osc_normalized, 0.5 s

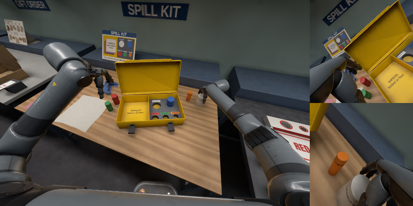R 738 -347 83, -1 -1 -100, 100 0 -1, 88, tips 17 -5 124, 28 99 124, 6 99 125, -13 40 67. L 519 269 335, 0 0 -100, -100 0 0, 96, tips 17 13 122, 29 -106 123, 6 -107 125, -13 -40 67. Base. Head 3 48. Camera 129 4 669, 67 3 -74, 5 -100 0

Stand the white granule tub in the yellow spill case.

[0.000, 0.000, 0.000, 0.000, 0.000, 0.000, -0.48, 0.000, 0.039, 0.001, -0.010, -0.070, 0.001, 0.000, -0.063, 0.000, 0.000, 0.000, 0.000, 0.000, 0.000, 0.000, 0.000, 0.000, 0.000, -1.00, 0.000, 0.000, 0.000, 0.000, 0.000, 0.000, 0.000, 0.000, 0.000, 0.000, 0.000, 0.000, 0.000, 0.000, 0.000, 0.000, 0.000]
